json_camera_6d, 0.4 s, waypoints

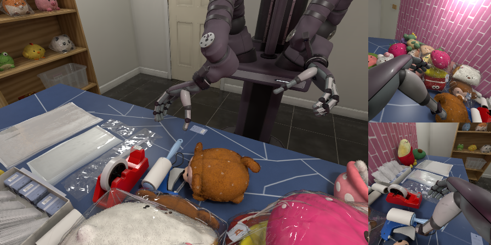R -42 -2 665, -27 96 9, -88 -28 39, 88, tips 15 -10 140, 21 93 141, 4 93 141, -12 94 136, -27 97 121. L 318 -70 586, -76 64 -6, -43 -42 80, 114, tips 15 24 137, 21 -109 141, 4 -109 141, -13 -110 136, -28 -111 118. Camera 559, -1 -81 -58
{"right": {"position": [-0.042, -0.002, 0.665], "rotation": [-0.397, -0.027, -0.918, -0.878, -0.281, 0.388], "gripper": 0.088, "thumb": [0.015, -0.010, 0.140], "index": [0.021, 0.093, 0.141], "middle": [0.004, 0.093, 0.141], "ring": [-0.012, 0.094, 0.136], "little": [-0.027, 0.097, 0.121]}, "left": {"position": [0.318, -0.070, 0.586], "rotation": [-0.487, -0.637, -0.598, -0.426, -0.424, 0.799], "gripper": 0.114, "thumb": [0.015, 0.024, 0.137], "index": [0.021, -0.109, 0.141], "middle": [0.004, -0.109, 0.141], "ring": [-0.013, -0.110, 0.136], "little": [-0.028, -0.111, 0.118]}}

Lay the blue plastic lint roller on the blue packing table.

{"right": {"position": [-0.048, 0.066, 0.674], "rotation": [-0.397, -0.027, -0.918, -0.880, -0.275, 0.388], "gripper": 0.088, "thumb": [0.015, -0.010, 0.140], "index": [0.021, 0.094, 0.141], "middle": [0.004, 0.093, 0.141], "ring": [-0.013, 0.095, 0.136], "little": [-0.027, 0.097, 0.120]}, "left": {"position": [0.318, -0.070, 0.586], "rotation": [-0.487, -0.638, -0.597, -0.425, -0.424, 0.800], "gripper": 0.114, "thumb": [0.015, 0.024, 0.137], "index": [0.021, -0.109, 0.141], "middle": [0.004, -0.109, 0.141], "ring": [-0.013, -0.110, 0.136], "little": [-0.028, -0.111, 0.118]}}
